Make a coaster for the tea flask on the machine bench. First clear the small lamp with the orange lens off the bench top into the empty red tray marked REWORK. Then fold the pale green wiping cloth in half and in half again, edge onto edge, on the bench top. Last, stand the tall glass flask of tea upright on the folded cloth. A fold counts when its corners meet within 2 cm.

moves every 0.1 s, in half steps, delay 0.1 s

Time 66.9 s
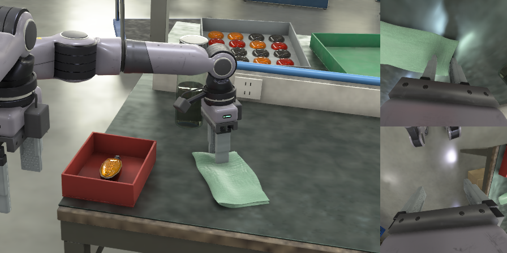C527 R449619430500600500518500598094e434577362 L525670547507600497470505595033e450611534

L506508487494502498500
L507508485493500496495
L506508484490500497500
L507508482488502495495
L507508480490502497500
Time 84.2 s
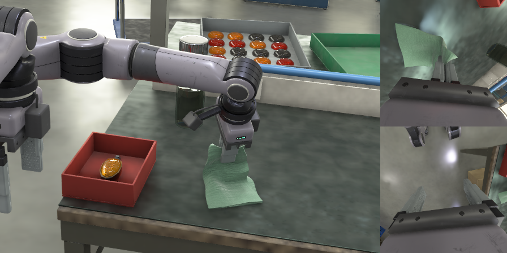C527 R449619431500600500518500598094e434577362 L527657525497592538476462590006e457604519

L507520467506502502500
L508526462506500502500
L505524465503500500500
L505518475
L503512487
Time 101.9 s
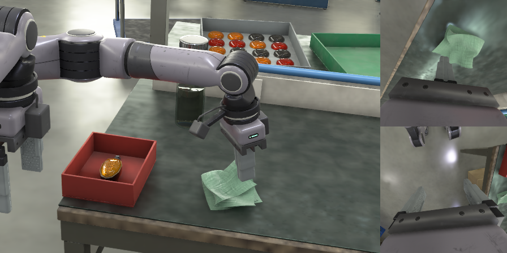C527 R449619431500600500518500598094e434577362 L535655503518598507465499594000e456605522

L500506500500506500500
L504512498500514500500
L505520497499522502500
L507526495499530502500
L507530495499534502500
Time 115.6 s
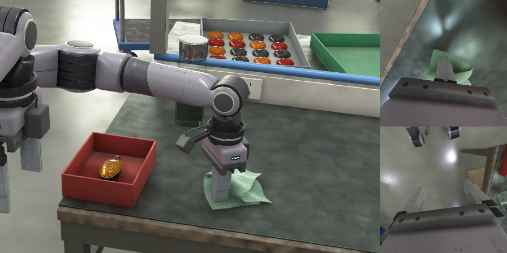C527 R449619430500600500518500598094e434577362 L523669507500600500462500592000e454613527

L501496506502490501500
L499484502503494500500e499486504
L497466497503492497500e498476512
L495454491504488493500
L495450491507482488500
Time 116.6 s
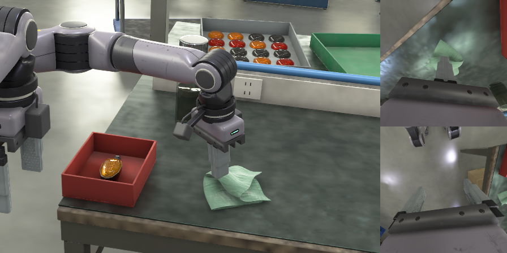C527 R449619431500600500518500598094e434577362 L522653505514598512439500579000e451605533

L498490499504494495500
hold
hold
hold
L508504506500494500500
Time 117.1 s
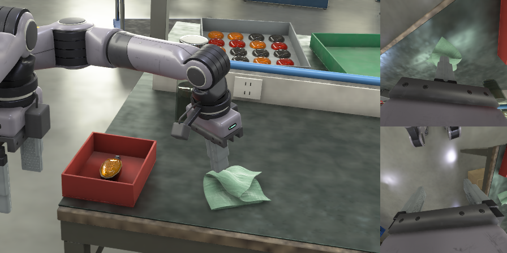C527 R449619431500600500518500598094e434577362 L522651505518597516435500576000e451604534

L517510514500488500500
L531516526499478502500
L543520533499470502500
L549522538499466502500
L546522536500468500500
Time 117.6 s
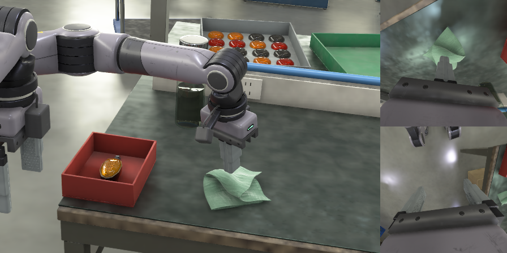C527 R449619431500600500518500598094e434577362 L529654510514597518422500563000e454605529

L532526527500476500500
L520530517500484500500
L511532506
L504530498500504500500
L496520492497516500500
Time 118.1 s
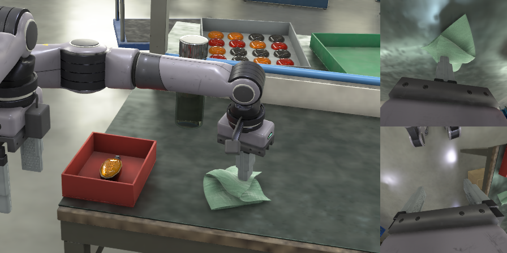C527 R449619431500600500518500598094e434577362 L536662515510598519413499550000e458607515

L492510485495526503500
L488504483493532505500
L488504480493534505500
L487504481495534503500
L487502484497534503500e491496524
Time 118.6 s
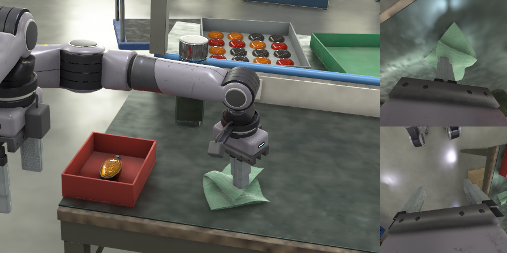C527 R449619431500600500518500598094e434577362 L533664511511599512429500570000e457610520

L489500488497526503500
L494500492497516503500
L495500496499508502500
hold
hold
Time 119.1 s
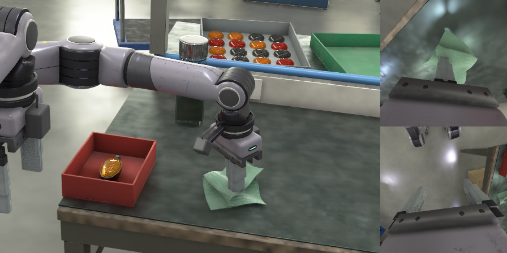C527 R449619431500600500518500598094e434577362 L531664509511599508442500582000e455609524

hold
L501496498497494503500
L500492497496488505510
L497484497492480506507
L497478497488474508508
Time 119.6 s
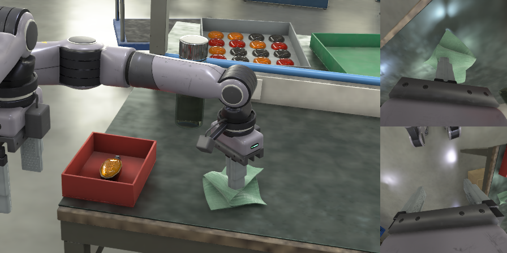C527 R449619431500600500518500598094e434577362 L531663509509599507437500578000e456609523

L497478497490470509500
L495484496491466508510
L495490496493464505500
L497494497497464503509
L500496497500464500500
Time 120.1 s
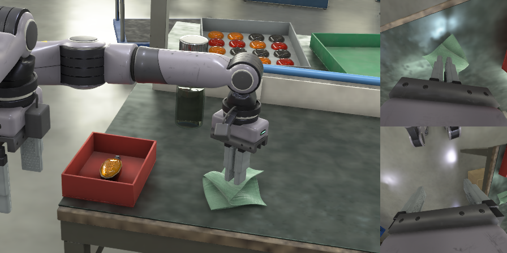C527 R449619431500600500518500598094e434577362 L530659508501600500417501556013e458607518

L498496499500464500503
L497498500500464500500
L496498499500464500504
L496498499500464500500
L496498499500466500503
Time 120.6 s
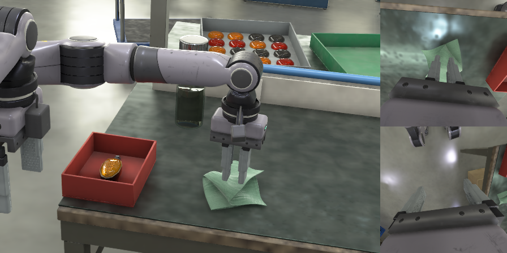C527 R449619431500600500518500598094e434577362 L529658507501600500403501526020e457607519

L498498499499466502500
L498498499499464502503
L497498497500464500500
L497498497500464500503
L497498497500464500500e499492504
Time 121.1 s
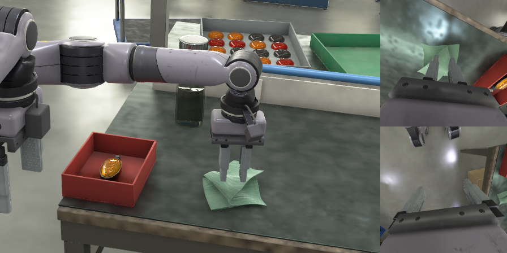C527 R449619431500600500518500598094e434577362 L529657507501600500400501493029e457607519

Re500500500 L497498497499464502504
L496498499499464502500e499498504
L498498499502466501500
L498494499500474500500
L497498497500484500500
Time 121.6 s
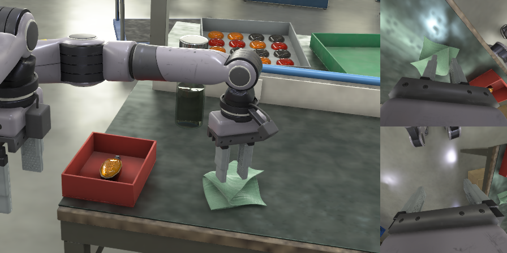C527 R449619431500600500518500598094e434578362 L528657507500600500407500462033e457606520

L499502502500492500500
hold
hold
hold
L503502497501504498508
L508506494503510497523
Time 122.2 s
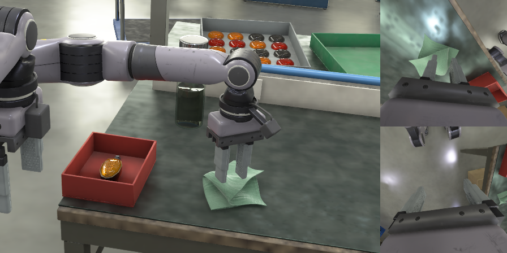C527 R449619431500600500518500598094e434577362 L528657507500600500410500457033e457606520

L513514490502516494500
L515522489502520494500
L509528492501516496500
L505530497
L503532500501502498500
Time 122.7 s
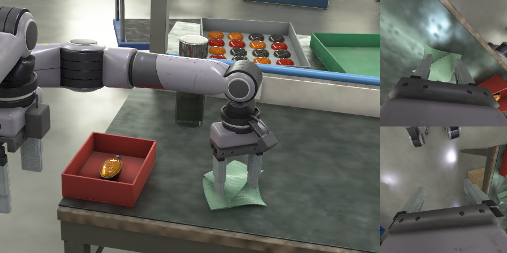C527 R449619431500600500518500598094e434577362 L530662504504600501405504470056e457608519

L501532498
L498528499
L500522500498500499496
L499512502500500497500
L496504499502500494500
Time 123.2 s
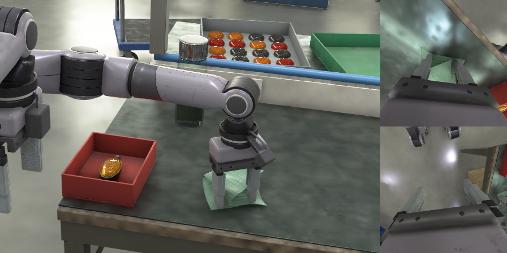C527 R449619431500600500518500598094e434577362 L531669504505600501405505470056e457612519

L496498499504500493496
L494500498502500494500
L494500498502500494496
L494500498501500493500
L493500499501500493496
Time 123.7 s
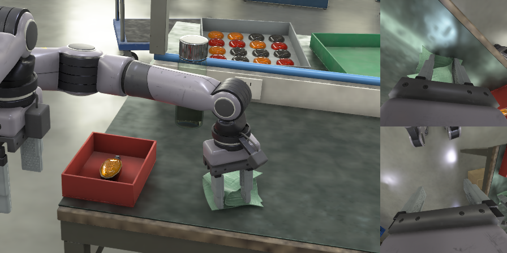C527 R449619431500600500518500598094e434577362 L529669504511599504405512470044e455613525

L493500499502500494500
L496502499503500497496
hold
L500502500500500500496
hold
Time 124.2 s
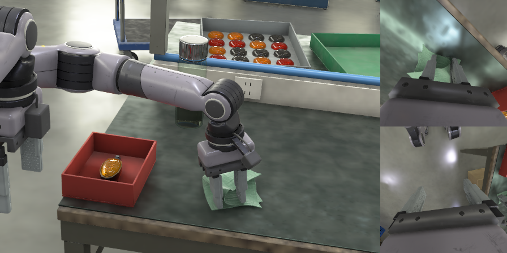C527 R449619431500600500518500598094e434577362 L528668503515599505406516471032e453613528

L502500501500500500496
hold
L502500501500500500496
hold
hold
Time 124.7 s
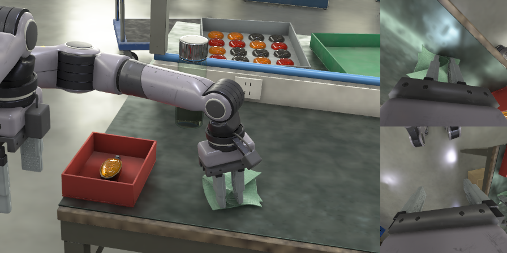C527 R449619431500600500518500598094e434577362 L528669504514599505406515471024e453613528

hold
L498500499498500499496e498494506
L497500497500500497500
L496498499501500496496
L494498498
L494498498503500497496
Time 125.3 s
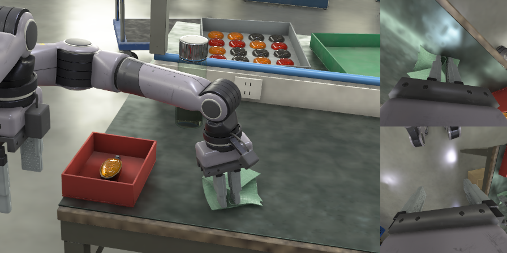C527 R449619431500600500518500598094e434577362 L527668503517598505406517471016e452613530

L494500498503500497500
L496500499501500496497
L496500499
L497500500501500498497
L498500499500500500500
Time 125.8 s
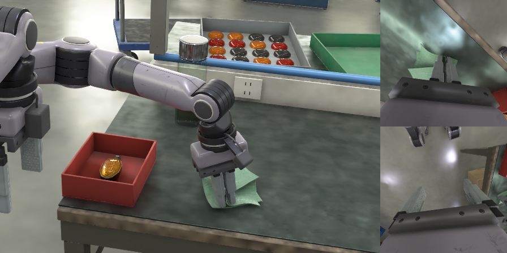C527 R449619431500600500518500598094e434577362 L526668503520598506407521471007e451613532

L497504500
hold
L500504500500500500497
hold
hold
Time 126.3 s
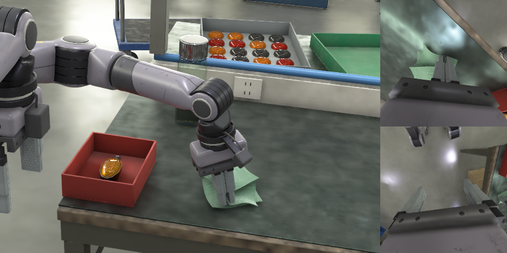C527 R449619430500600500518500598094e434577362 L526667503521598506407522471005e451613533

L497506500500500503506
hold
hold
L500506500499500502500
hold
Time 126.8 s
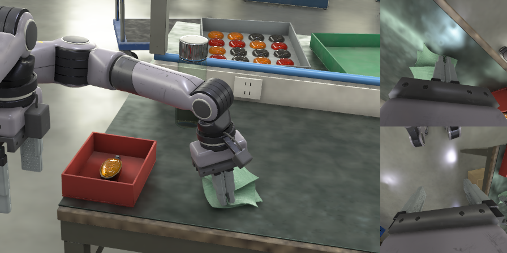C527 R449619430500600500518500598094e434577362 L526667503520598507407521471005e451613533

hold
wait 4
L500502500501500498500
L500498500504500493500
L500496503506500484500
L500496503506500477500
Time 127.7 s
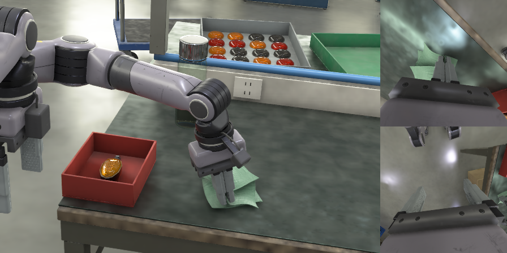C527 R449619431500600500518500598094e434577362 L526667503524597508408525471005e450613534

L500498503510500472500
L500498500510500469500
L500498500510500469500
L499500502509500471500
L499500502508500478500
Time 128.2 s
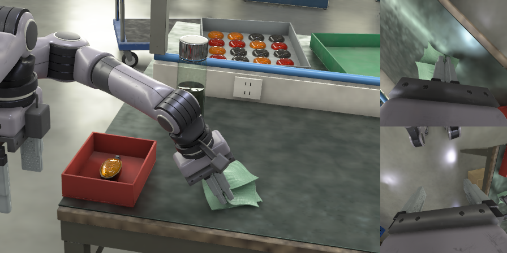C527 R449619431500600500518500598094e434577362 L526666503548586515418551474005e445614541

L499498502504500485500
hold
hold
hold
L501502498506496502500e512490489
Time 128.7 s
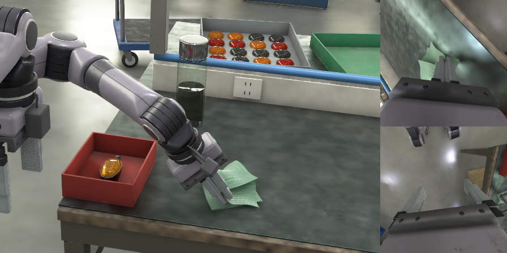C527 R449619431500600500518500598094e434577362 L526666503556581517423559475005e443615544

L503500500512490505500
L503498500518482507500
L502498501522476508506
L503498500526474509500
L503496500528474510500
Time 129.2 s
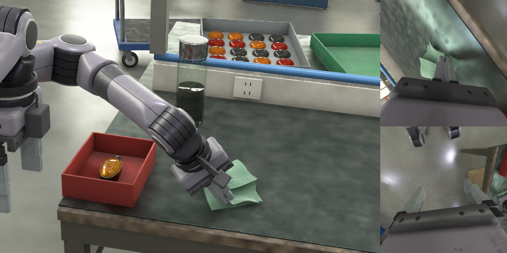C527 R449619431500600500518500598094e434578362 L526666503548580536423558473003e449613537

L501496498526474509500
L501496498524474509500
L501496498519480508500
L501496498515486504500
L500498500509494502500
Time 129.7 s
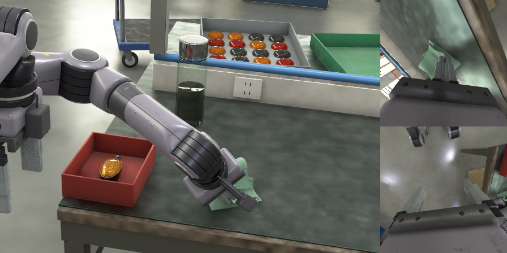C527 R449619431500600500518500598094e434578362 L527665503531573561425558469003e457614519

hold
L500502500
hold
L500500500500500500490
L503500500
L506500502
L509500502
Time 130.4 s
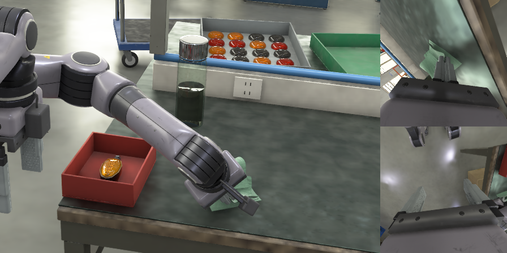C527 R449619431500600500518500598094e434578362 L527665503530571563425559469003e458614516

L509500502500500500510
L504500501500500500506
L502500501500500500510
hold
hold
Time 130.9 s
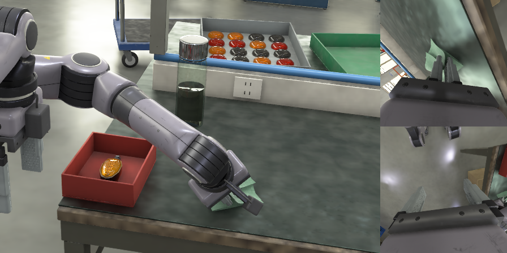C527 R449619431500600500518500598094e434578362 L529665503530571563425559469012e458614515

L501500493
L503498484
L505496478
L505496478
L505496475500502500500
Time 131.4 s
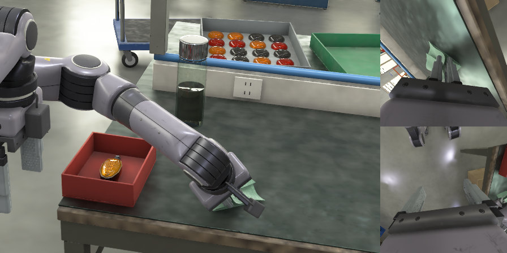C527 R449619431500600500518500598094e434578362 L529665500530571563425559469012e459614512

L507496472500506500500
L510492466500512500500
L511490465498516499500
L510490466498516499500
L508494475500514500500e501488496
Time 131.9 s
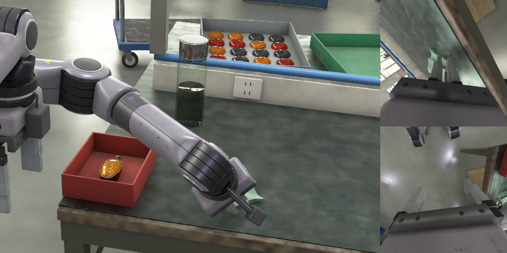C527 R449619431500600500518500598094e434578362 L531663493535571561423559475012e459614509

L504496485
hold
hold
hold
L498498506494500501503
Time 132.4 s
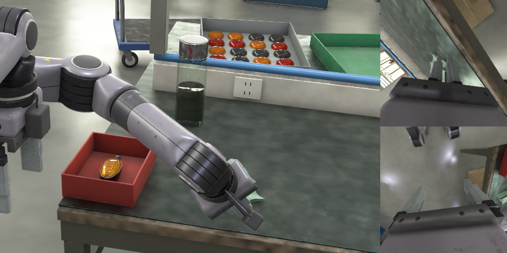C527 R449619431500600500518500598094e434577362 L532662490538571558422559480012e460612508

L495496512486500501511
L493492520476500504500
L494488523468500504518
L491484526464500506500
L490486528462500505508
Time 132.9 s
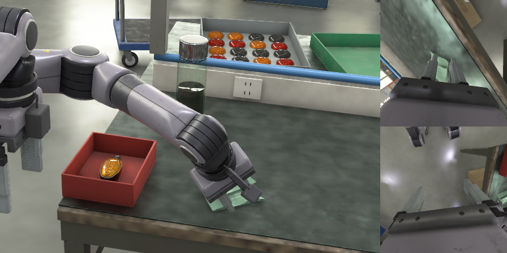C527 R449619430500600500518500598094e434577362 L531660494536582544420552469030e458611517

L490488528464498506500
L489490529465498510500
L487496531467496517500
L486502533471496523500
L484510528480496525500
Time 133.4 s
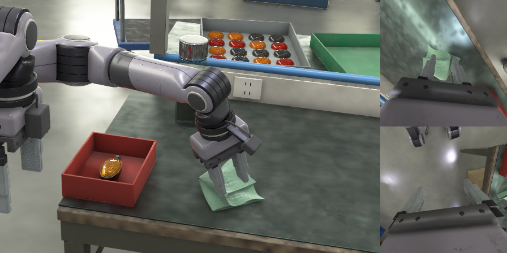C527 R449619431500600500518500598094e434577362 L528657502526595516417531454038e452611531

L486516523485496521500
L491522514492498516500
L495524509
L499526504
L500526503500500500500
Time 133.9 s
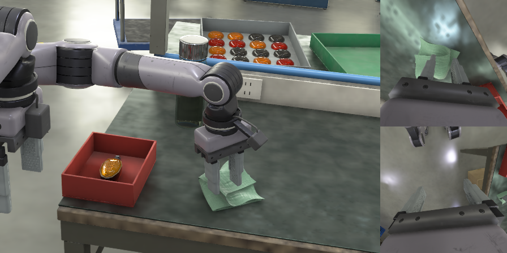C527 R449619431500600500518500598094e434577362 L525662506512599507414514450038e452612530

L502526501e501504498
L501520498
L502512501
L500504500
hold
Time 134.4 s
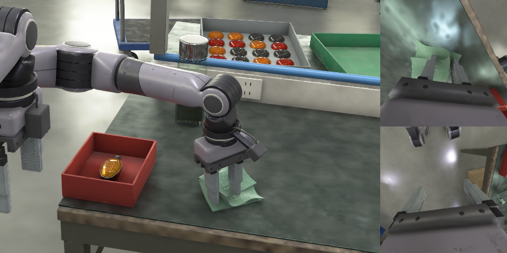C527 R449619431500600500518500598094e434577362 L526667506512599507414514450038e452614530

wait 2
L502504501501502498496
L500506503504504495500
L499506502505504491500
L496502499505502491500
L495500496505502491500
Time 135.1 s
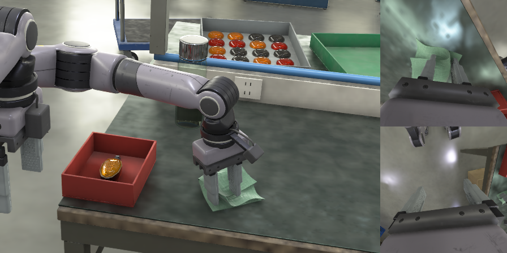C527 R449619431500600500518500598094e434577362 L526668507515598509414518452038e451614532

L495500496505502491496
L495500496507502488500
L496500499508502484496
L496502499510504482500
L497502500511504481496
